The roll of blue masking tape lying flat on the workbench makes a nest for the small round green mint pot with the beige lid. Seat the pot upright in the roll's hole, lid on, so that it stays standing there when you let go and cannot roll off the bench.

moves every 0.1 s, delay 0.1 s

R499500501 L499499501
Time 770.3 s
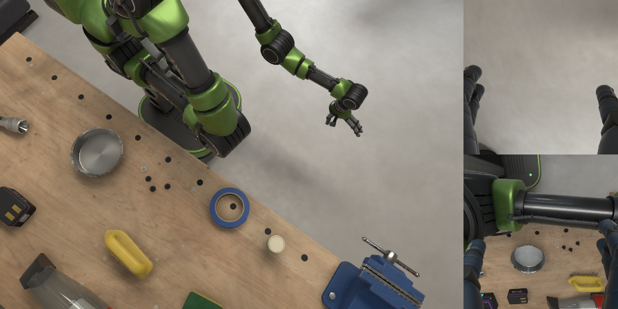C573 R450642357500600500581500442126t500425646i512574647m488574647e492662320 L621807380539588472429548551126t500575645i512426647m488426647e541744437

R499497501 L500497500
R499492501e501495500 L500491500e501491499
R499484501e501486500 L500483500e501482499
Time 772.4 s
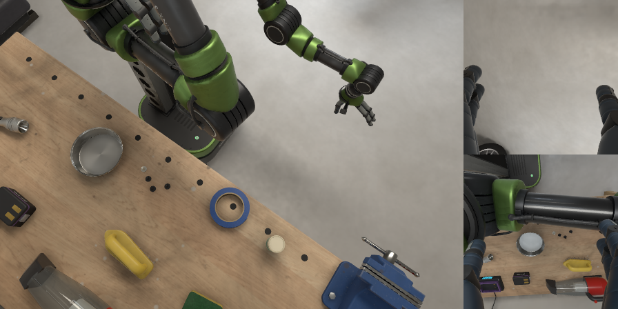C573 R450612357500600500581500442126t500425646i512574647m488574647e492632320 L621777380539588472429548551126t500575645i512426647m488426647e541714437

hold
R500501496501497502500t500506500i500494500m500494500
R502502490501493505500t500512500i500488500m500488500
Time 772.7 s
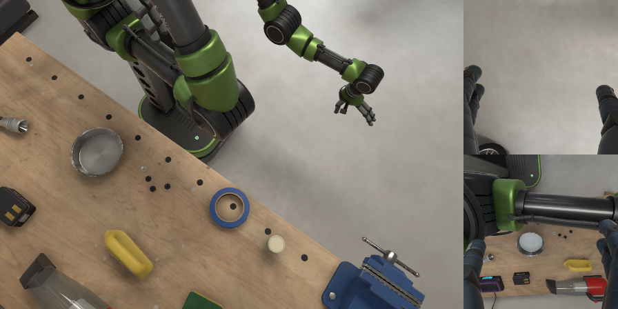C573 R450612357500600500581500442126t500425646i512573647m488573647e492632320 L621777380539588472429548551126t500575645i512426647m488426647e541714437

R505504482503488509500t500511500i500489500m500489500
R507506476504483512500t500511499i500490499m500490499
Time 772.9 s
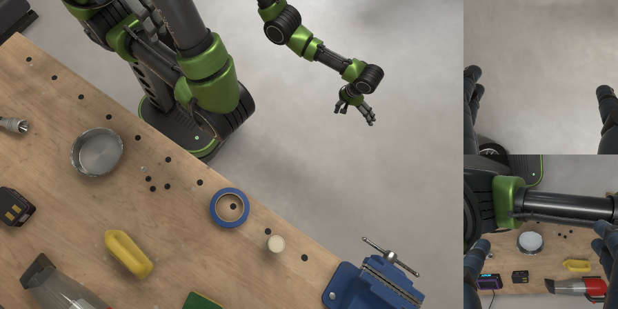C573 R450612355497600501583503445114t500434646i512565647m488565647e492634320 L621777380539588472429548551126t500575645i512426647m488426647e541714437

R509509474505480514500t500511499i500489499m500489499
R510511474505478515500t500511500i500489500m500489500
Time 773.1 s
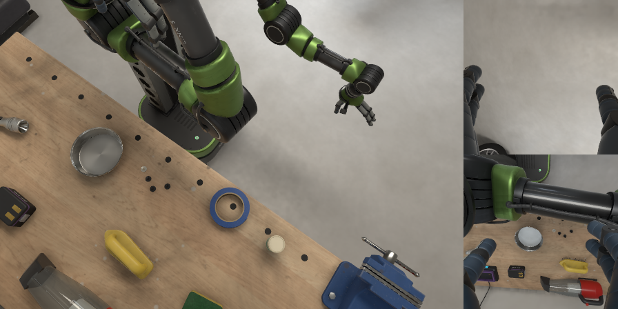C573 R451613351491599503588510453102t500440646i512559647m488559647e494638320 L621777380539588472429548551126t500575645i512426647m488426647e541714437

R511512475505477515500t500512500i500488500m500488500
R512513476505477514500t500505500i500496500m500496500
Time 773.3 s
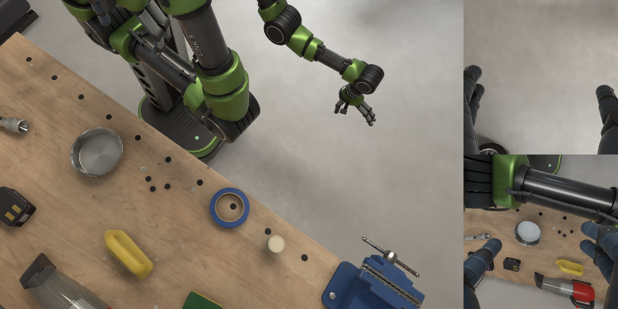C573 R453615347482598505591518464088t500447645i512552647m488552647e496644322 L621777380539588472429548551126t500575645i512426647m488426647e541714437

R513514477505477514500t500515500i500489500m500489500
R513515477506477514500t500501500i500499500m500499500
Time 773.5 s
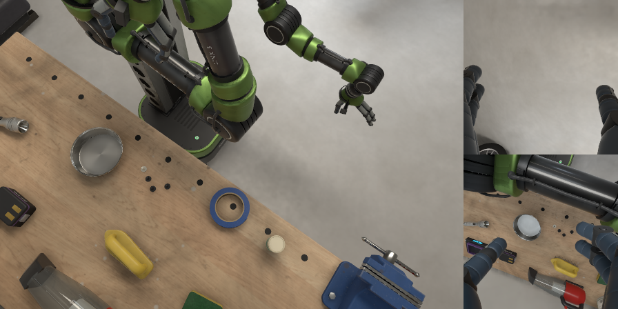C573 R454617343474596505593526476080t500451645i512548647m488548647e498650325 L621777380539588472429548551126t500575645i512426647m488426647e541714437

R514515476506477514500t500513499i500489500m500489500
R516515474506477513500t500497500i500501500m500501500
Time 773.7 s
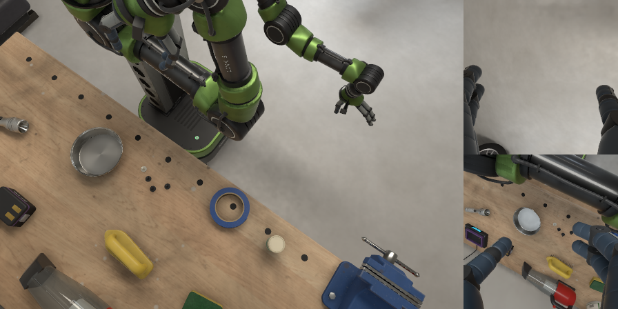C573 R456619339466594505593534488071t500456646i512544647m488544647e499656328 L621777380539588472429548551126t500575645i512426647m488426647e541714437

R517516473506477513500i500501500m500501500
R518517472506477512500
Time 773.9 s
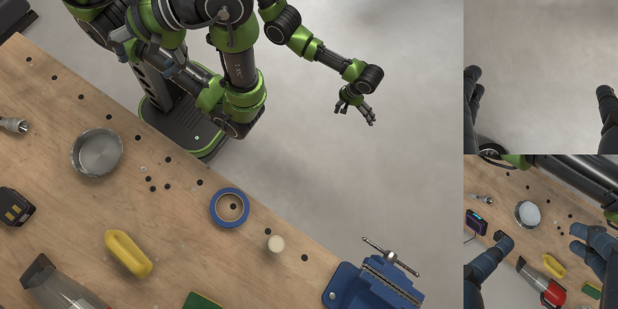C573 R459622335459591504591541501066t500459645i512542647m488542647e500662331 L621777380539588472429548551126t500575645i512426647m488426647e541714437

R520518471506477512500t500498500
R521519471507476512500
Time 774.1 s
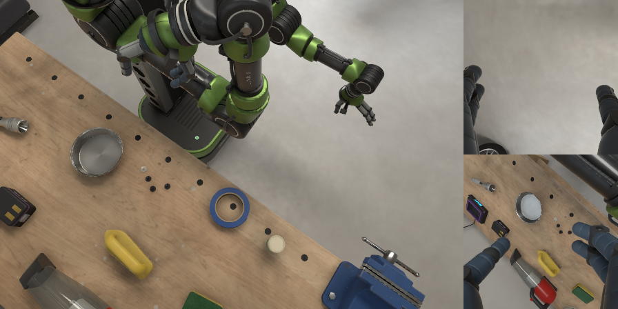C573 R461624331453588502587547513072t500455646i512544647m488544647e501668333 L621777380539588472429548551126t500575645i512426647m488426647e541714437

R523519470507476512500 L499499500
R524520469508476512500
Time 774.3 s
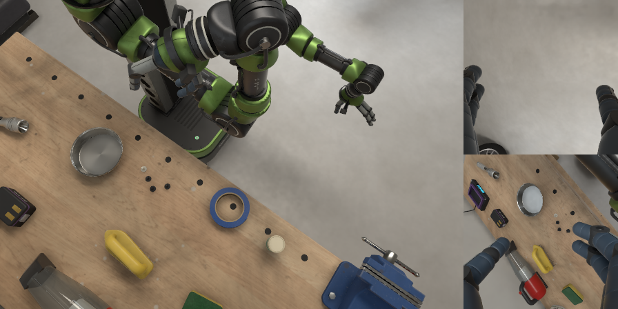C573 R465627326447585499582551526072t500455646i512544647m488544647e501673336 L621777380539588472429548551126t500575645i512426647m488426647e541714437

R526521468508476511500
R527523467508476510500
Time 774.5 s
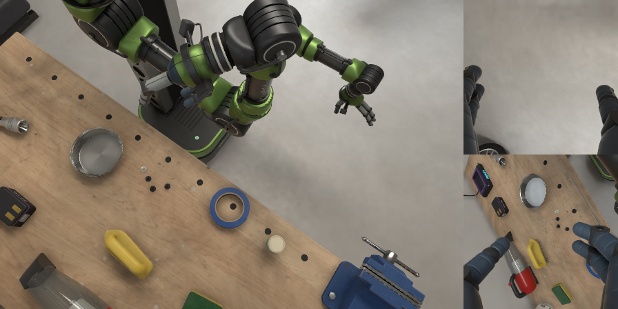C573 R468630321442581496574555538072t500455646i512544647m488544647e500677338 L621777380539588472429548551126t500575645i512426647m488426647e541714437

R529524467509476510500
R530525466509476509500
